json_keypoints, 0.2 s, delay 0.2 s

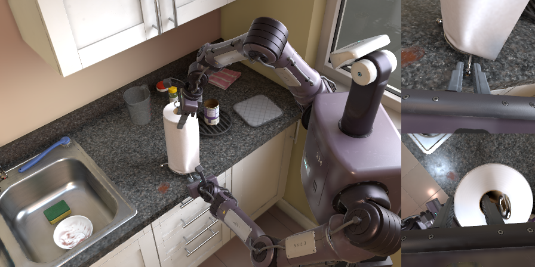R 490 -381 289, 36 -1 -93, 3 -100 3, 45. L 462 -331 18, 36 -78 -50, -91 -42 0, 16. Camera 445 674 1235, -2 -72 -69, -100 7 -4
{"right": {"points": [446.4, -379.3, 401.0, 489.0, -348.4, 288.4, 490.9, -413.5, 290.1]}, "left": {"points": [418.3, -236.5, 78.3, 445.4, -338.1, 17.9, 477.7, -323.3, 17.8]}}

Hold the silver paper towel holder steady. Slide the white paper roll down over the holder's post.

{"right": {"points": [446.1, -378.6, 399.1, 488.5, -349.1, 286.4, 490.4, -411.3, 288.0]}, "left": {"points": [418.2, -236.3, 78.4, 446.5, -337.4, 18.0, 476.6, -323.6, 17.9]}}
